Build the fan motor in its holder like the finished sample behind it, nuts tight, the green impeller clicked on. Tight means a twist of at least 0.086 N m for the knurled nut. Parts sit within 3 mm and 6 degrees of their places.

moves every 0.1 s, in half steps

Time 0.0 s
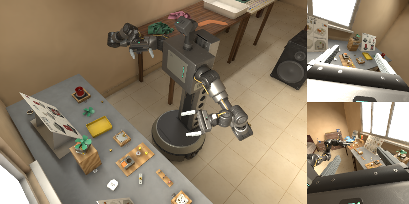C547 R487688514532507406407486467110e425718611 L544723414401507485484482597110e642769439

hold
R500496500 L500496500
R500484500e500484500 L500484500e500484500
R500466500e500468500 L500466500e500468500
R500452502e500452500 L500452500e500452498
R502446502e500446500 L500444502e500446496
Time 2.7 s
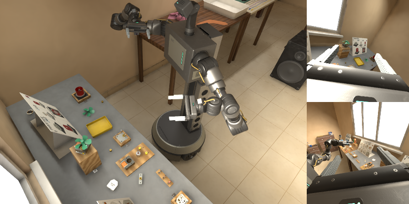C547 R479662529516507402403486483110e434692635 L518696421400507502500482598110e620743429

B500500426
B500500424
B500500424
B500500427
L500500500 B500500432
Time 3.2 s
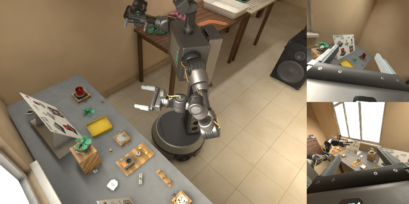C547 R472662555489507401402486510110e457692670 L480696441404507529527482595110e580743421

B500500441
B500500451
B500500464
R502498496 L504500496 B500500476
hold
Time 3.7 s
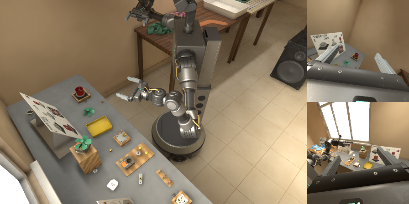C547 R471662572473507404404486526110e475692687 L460696458410507544542482589110e555743421

R500500496 L504500496
hold
R500500498
hold
hold
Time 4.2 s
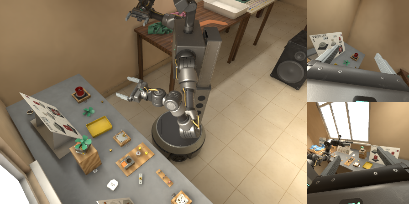C547 R471662572473507404405486526110e475692687 L461696457411507544543482589110e555743421

L504524492496494494460
L511550480492488488460
L517580468491480480460e548508507
L521598463489476476460e568500508
L523610459487472472460e582488504
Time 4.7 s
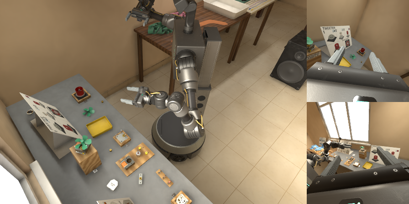C547 R471662571473507404405486526110e475692687 L463708453408518535532483593074e564744423

L525612457487472470467e574486506
L525616455487472468500e568478504
L525614455489472468500e552482503
L527616457491470468500e540486503
L527614457493470468500e536478499
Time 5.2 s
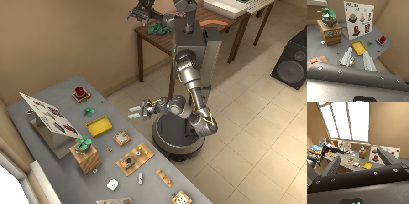C547 R471662572473507404405486526110e475692687 L470739441412547507502488599034e579741425

L529612457495472468500e526474497
L531614455495472466500e512480494
L531612457497472466500e498490494
L529612457499470466500e490490490
L529610459499470468500
